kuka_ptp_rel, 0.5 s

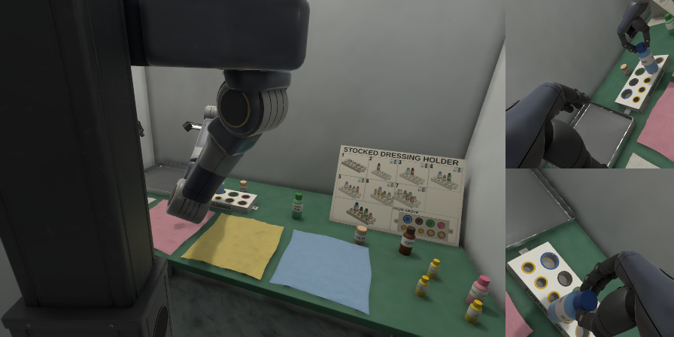R joints -53 37 49 98 -29 -83 -4, 536 -93 187, 0 0 -100, 100 -4 0, 21, tips 15 28 124, 23 64 125, 6 64 125, -10 43 56, -22 42 51. L joints 12 44 19 90 43 -115 -57, 522 238 287, 15 -21 -97, -56 79 -26, 96, tips 15 12 123, 21 -106 124, 4 -106 125, -13 -107 122, -28 -104 102. Torso joints 638. Base. Camera -396 -202 541, 93 -2 -36, -1 -100 3

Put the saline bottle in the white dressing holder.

R: PTP_REL {A1 7.31, A2 12.08, A3 -3.73, A4 -22.16, A5 -5.69, A6 9.37, A7 3.20}
R: GRIP(5.8)
L: PTP_REL {A1 -0.01, A2 -0.09, A3 0.01, A4 0.06, A5 0.01, A6 0.02, A7 -0.03}
